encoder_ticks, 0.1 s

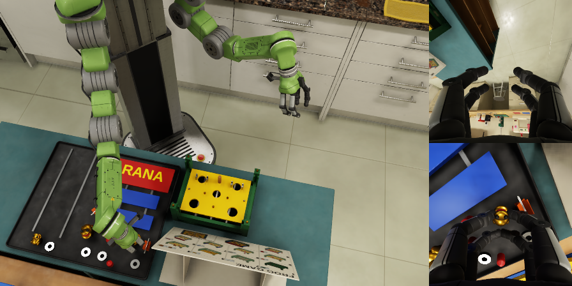R joints 24 25 28 39 144 120 101, 565 -387 32, -3 10 -99, 97 26 0, 14, tips 19 -14 145, 18 17 145, -18 5 140, -18 -4 140. L joints 16 -25 85 69 134 129 51, 528 321 250, 42 11 -90, -37 93 -6, 43, tips 18 30 146, 18 -29 146, -18 -30 146, -18 29 146. Torso joints 718. Base. Camera 1051 -351 1363, -43 27 -86, 53 85 0
2318,2337,2372,2497,3687,3412,3196,14,19,-14,145,18,17,145,-18,5,140,-18,-4,140,2227,1761,3014,2828,3577,3511,2628,43,18,30,146,18,-29,146,-18,-30,146,-18,29,146,718,0,0,2048

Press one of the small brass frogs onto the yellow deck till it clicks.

2314,2315,2428,2509,3644,3483,3161,0,19,18,125,18,-29,112,-18,-27,117,-18,27,116,2228,1760,3014,2829,3577,3512,2627,43,18,29,146,18,-30,146,-18,-30,146,-18,29,146,718,0,0,2048
